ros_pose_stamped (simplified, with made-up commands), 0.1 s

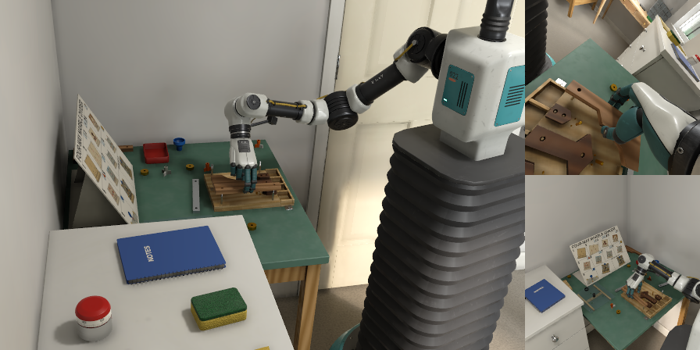R 459 -370 74, 2 -1 -100, 27 96 0, 41, tips 15 18 124, 24 74 125, 6 74 125, -10 42 56, -22 42 51. Base. Camera 1210 987 978, -45 -75 -49, -87 48 6
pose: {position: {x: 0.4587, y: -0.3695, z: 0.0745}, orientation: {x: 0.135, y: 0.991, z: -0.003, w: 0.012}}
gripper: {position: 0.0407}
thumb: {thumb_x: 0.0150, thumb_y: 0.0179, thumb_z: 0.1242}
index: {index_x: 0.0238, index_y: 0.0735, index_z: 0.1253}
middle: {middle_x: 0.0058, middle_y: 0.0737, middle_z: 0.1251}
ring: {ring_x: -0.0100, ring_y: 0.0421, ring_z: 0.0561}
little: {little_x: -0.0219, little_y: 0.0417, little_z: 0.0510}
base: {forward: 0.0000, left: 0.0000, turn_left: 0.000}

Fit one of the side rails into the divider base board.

pose: {position: {x: 0.4586, y: -0.3704, z: 0.0706}, orientation: {x: 0.135, y: 0.991, z: -0.003, w: 0.012}}
gripper: {position: 0.0258}
thumb: {thumb_x: 0.0162, thumb_y: 0.0380, thumb_z: 0.1201}
index: {index_x: 0.0229, index_y: 0.0638, index_z: 0.1236}
middle: {middle_x: 0.0055, middle_y: 0.0632, middle_z: 0.1220}
ring: {ring_x: -0.0105, ring_y: 0.0416, ring_z: 0.0568}
little: {little_x: -0.0212, little_y: 0.0409, little_z: 0.0516}
base: {forward: -0.0001, left: 0.0000, turn_left: 0.000}
